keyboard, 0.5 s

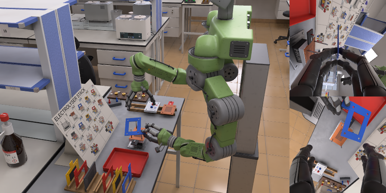R -54 842 1472, 0 100 0, -95 0 -32, 126, tips 18 -74 147, 18 74 147, -18 74 147, -18 -74 146. L -29 927 1346, -82 -8 56, -9 -96 -27, 0, tips 18 6 146, 18 -6 146, -18 -5 146, -18 5 146. Base. Camera 1076, -2 48 88, 100 4 0

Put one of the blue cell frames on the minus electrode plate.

L> d26 f11 w35 k13 e10 j6
